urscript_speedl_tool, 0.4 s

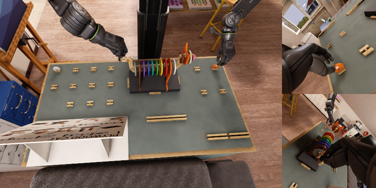R -84 473 427, 6 100 1, 100 -6 6, 1, tips 13 33 104, 21 46 105, 5 47 105, -9 36 47, -18 36 43. L 428 640 530, 0 99 -10, -6 10 99, 15, tips 13 -26 104, 20 -53 106, 5 -53 105, -9 -34 55, -18 -33 50. Base. Camera 710, 1 89 46, 100 -1 0

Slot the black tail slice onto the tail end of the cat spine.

speedl(in_tool([0.001, -0.001, 0.016, 0.00, 0.00, 0.00]), a=5) # right
rq_move(255) # right
set_thumb([0.000, 0.000, 0.000]) # right
set_index([0.000, 0.000, 0.000]) # right
set_middle([0.000, 0.000, 0.000]) # right
set_ring([0.000, 0.000, 0.000]) # right
set_little([0.000, 0.000, 0.000]) # right
speedl(in_tool([0.000, 0.000, 0.000, 0.00, 0.00, 0.00]), a=5) # left
rq_move(206) # left
set_thumb([0.000, 0.000, 0.000]) # left
set_index([0.000, 0.000, 0.000]) # left
set_middle([0.000, 0.000, 0.000]) # left
set_ring([0.000, 0.000, 0.000]) # left
set_little([0.000, 0.000, 0.000]) # left
set_base([0.000, 0.000, 0.000])
